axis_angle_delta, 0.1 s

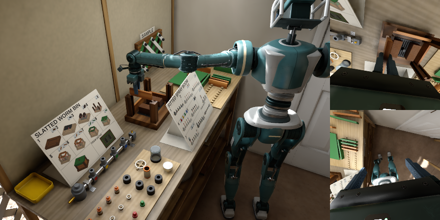R 404 -103 1332, 0 0 -100, 0 -100 0, 110. L 2 764 1073, 0 -1 -100, 93 -36 0, 11. Base. Camera -1196 510 1835, 80 7 -59, 7 -100 -1

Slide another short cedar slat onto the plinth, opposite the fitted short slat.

right position: 0.0 0.0 0.0
left position: 0.0 0.0 -0.5; gripper: 0.0
base: 0.0 0.0 0.0
